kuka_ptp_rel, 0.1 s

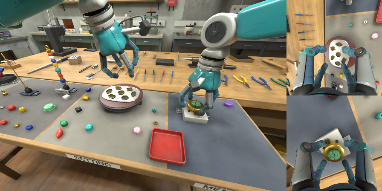R joints 82 11 -88 59 90 -72 34, 491 3 41, -1 0 -100, 87 49 -1, 67, tips 0 -40 123, 40 0 123, 0 40 123, -40 0 123. L joints 44 56 -43 130 -128 94 -50, 424 231 151, 41 -5 -91, -46 -87 -16, 56, tips 0 34 123, 34 0 123, 0 -34 123, -34 0 123. Torso joints 530. Base. Head 26 35. Camera 155 38 280, 73 35 -58, 44 -90 0

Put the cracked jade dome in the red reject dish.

R: PTP_REL {A1 0.12, A2 -0.10, A3 -0.09, A4 -0.23, A5 0.33, A6 -0.03, A7 11.09}
R: GRIP(66.1)
L: PTP_REL {A1 0.01, A2 0.07, A3 0.07, A4 0.03, A5 0.09, A6 0.00, A7 -0.02}
L: GRIP(56.0)
